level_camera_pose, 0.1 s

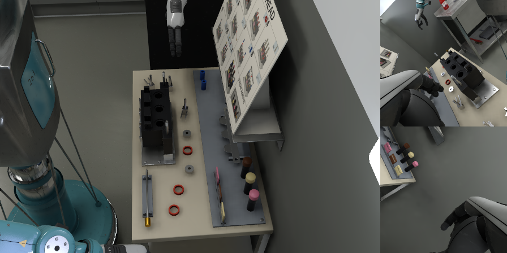R -86 843 292, 23 94 -25, 94 -15 32, 29, tips 15 16 124, 15 77 125, 6 43 74. L -38 858 1073, 0 100 0, -9 0 100, 96, tips 15 12 123, 21 -106 124, 4 -106 125. Base. Camera 1075, 1 77 64, 100 -2 0
R479711323523594475594485532029t500500500i500500500m500500500 L491715518500600500491500600096t500500500i500500500m500500500 B500500500

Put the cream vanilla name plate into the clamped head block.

R483718323523592469591490540029
